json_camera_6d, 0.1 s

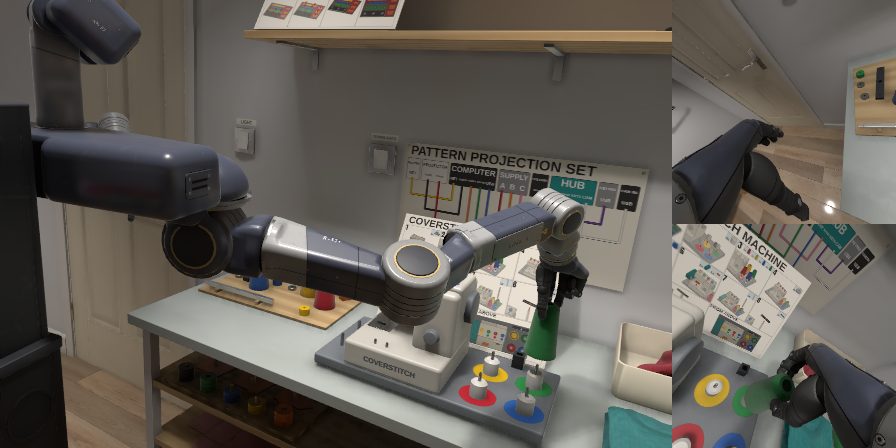R 405 162 975, -7 97 25, 65 -15 75, 34, tips 15 23 124, 24 72 125, 6 73 125, -10 43 56, -22 41 51. L -508 -33 1290, -6 96 25, 18 26 -95, 96, tips 15 12 123, 21 -106 124, 4 -106 125, -13 -107 122, -28 -104 102. Base. Camera 579, 6 -97 -25
{"right": {"position": [0.405, 0.162, 0.975], "rotation": [-0.759, -0.215, 0.615, 0.648, -0.151, 0.747], "gripper": 0.034, "thumb": [0.015, 0.023, 0.124], "index": [0.024, 0.072, 0.125], "middle": [0.006, 0.073, 0.125], "ring": [-0.010, 0.043, 0.056], "little": [-0.022, 0.041, 0.051]}, "left": {"position": [-0.508, -0.033, 1.290], "rotation": [0.982, 0.015, 0.189, 0.179, 0.262, -0.948], "gripper": 0.096, "thumb": [0.015, 0.012, 0.123], "index": [0.021, -0.106, 0.124], "middle": [0.004, -0.106, 0.125], "ring": [-0.013, -0.107, 0.122], "little": [-0.028, -0.104, 0.102]}, "base": [0.000, 0.000, 0.000]}

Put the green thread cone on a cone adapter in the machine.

{"right": {"position": [0.407, 0.180, 0.979], "rotation": [-0.759, -0.211, 0.616, 0.648, -0.154, 0.745], "gripper": 0.020, "thumb": [0.017, 0.043, 0.119], "index": [0.023, 0.062, 0.123], "middle": [0.006, 0.062, 0.122], "ring": [-0.010, 0.043, 0.056], "little": [-0.021, 0.041, 0.051]}, "left": {"position": [-0.509, -0.033, 1.289], "rotation": [0.982, 0.013, 0.189, 0.179, 0.261, -0.949], "gripper": 0.096, "thumb": [0.015, 0.012, 0.123], "index": [0.021, -0.106, 0.124], "middle": [0.004, -0.106, 0.125], "ring": [-0.013, -0.107, 0.122], "little": [-0.028, -0.104, 0.102]}, "base": [0.000, 0.000, 0.000]}
